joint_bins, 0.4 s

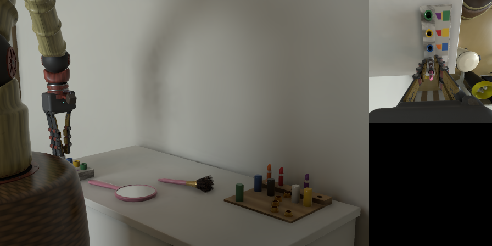R joints -50 40 28 66 -1 45 -40, 483 529 67, 0 -1 -100, -100 0 0, 21. Torso joints 248. Base. Camera -308 -874 477, 67 71 -21, 73 -69 -1

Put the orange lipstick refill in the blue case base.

130 114 125 135 128 139 126 40 128 128 128 128
